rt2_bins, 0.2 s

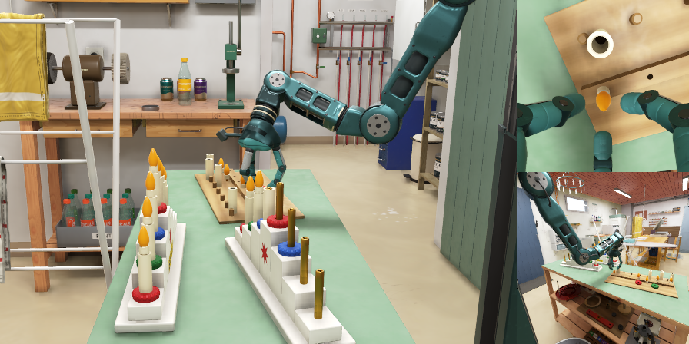R 503 -20 84, 0 0 -100, -48 -88 0, 38, tips 0 -28 152, 24 14 152, -23 14 152. Base. Camera 343 1350 479, 11 -96 -25, -99 -12 1

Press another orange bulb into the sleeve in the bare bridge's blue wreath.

0 128 128 125 128 128 128 191 128 129 128 127 127 128 128 128 128 128 128 128
